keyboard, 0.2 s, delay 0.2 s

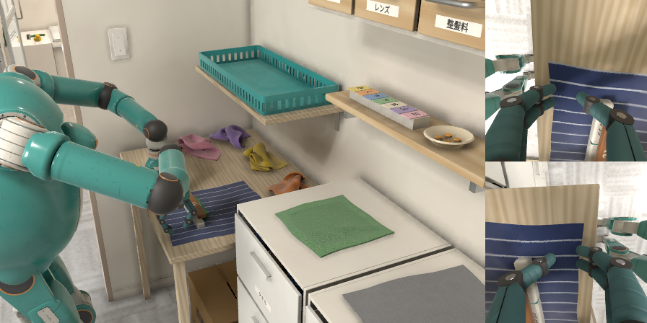R -216 836 1289, 0 100 -1, -92 -1 -39, 30, tips 0 -25 145, 12 23 146, -12 23 146. L -292 835 1481, -1 100 0, 92 1 40, 30, tips 0 24 146, 12 -23 146, -12 -23 147. Base. Camera 868, -1 43 90, 100 3 0

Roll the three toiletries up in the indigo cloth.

R> f4 L> f4 z2
